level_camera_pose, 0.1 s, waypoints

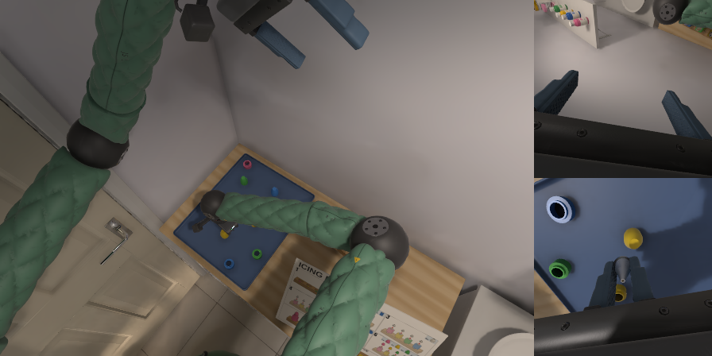R -215 1075 402, 0 100 0, -73 0 68, 19. L 49 256 322, 72 67 -18, -48 68 55, 110. Base. Camera 1169, -5 87 49, 100 6 0
R446769351500600500427500568019 L512564330572567482452568555110 B500500500

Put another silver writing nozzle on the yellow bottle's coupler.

R471765350501600500427500568000 L512564331 B500501500
